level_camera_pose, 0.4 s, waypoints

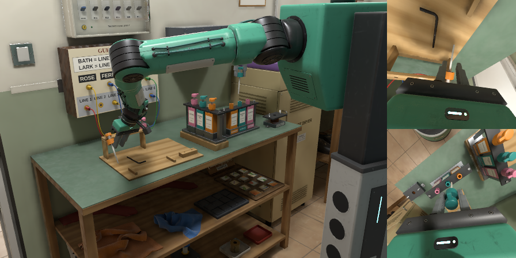R 219 289 1650, -5 100 -6, -95 -7 -29, 31. L -314 503 1293, -44 87 22, -62 -12 -78, 24. Base. Camera 594, -1 32 95, 100 2 0
R555572663495600494405493471031 L421626573456587522438488422024 B500500500

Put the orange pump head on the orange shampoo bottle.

R557577668500600499423499437021 L422626573
